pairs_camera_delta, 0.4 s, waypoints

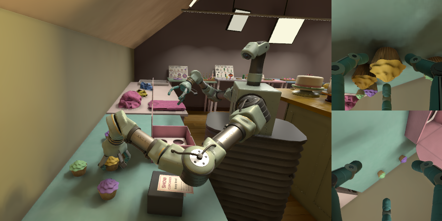R 73 -86 1237, -63 73 -27, -38 -59 -72, 100, tips 0 -58 146, 50 29 147, -50 29 147. L -228 209 741, -31 69 65, -49 48 -73, 75, tips 0 45 147, 39 -23 147, -39 -23 146. Base. Camera 480, 4 -95 -30

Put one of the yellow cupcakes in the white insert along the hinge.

R: position x=+0 y=+0 z=+0 grip=+1 thumb thumb_x=+0 thumb_y=+0 thumb_z=+0 index index_x=+1 index_y=+0 index_z=+0 middle middle_x=+0 middle_y=+0 middle_z=+0 | L: position x=-1 y=+2 z=+2 rotation rx=+0.0 ry=-0.1 rz=+0.1 grip=-17 thumb thumb_x=+0 thumb_y=-11 thumb_z=+0 index index_x=-9 index_y=+5 index_z=+0 middle middle_x=+8 middle_y=+5 middle_z=+0 | base forward=+0 left=+0 turn_left=+0.0
